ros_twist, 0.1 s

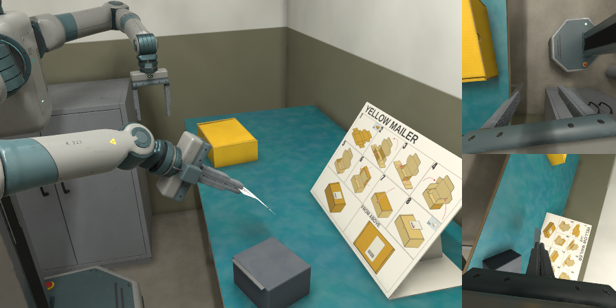R 540 -480 176, 80 14 -58, 58 10 81, 0. L 443 220 124, -2 0 -100, -100 -6 2, 100. Base. Camera 329 -1183 612, 25 86 -44, 95 -30 -5

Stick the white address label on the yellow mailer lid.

right_twist: {linear: {x: 0.095, y: 0.262, z: 0.001}, angular: {x: 0.01, y: -0.03, z: -0.21}}
right_gripper: {position: 0.000}
left_twist: {linear: {x: 0.000, y: 0.000, z: 0.000}, angular: {x: 0.00, y: 0.00, z: 0.00}}
left_gripper: {position: 0.100}
cmd_vel: {linear: {x: 0.000, y: 0.000}, angular: {z: 0.00}}
